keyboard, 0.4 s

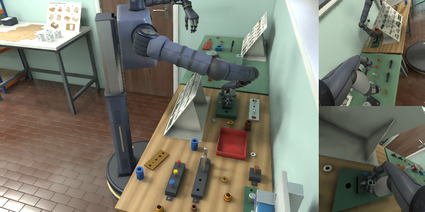R 352 812 1227, 0 100 0, -72 0 70, 15, tips 14 30 124, 24 59 125, 6 61 126, -10 42 58, -21 41 52. L 189 579 1770, 0 100 0, -45 0 89, 57, tips 15 -11 124, 24 -82 125, 6 -83 126, -10 -40 66, -21 -40 59. Base. Camera 1672, -2 56 83, 100 4 0

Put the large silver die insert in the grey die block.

R> f4 x14 L> x1
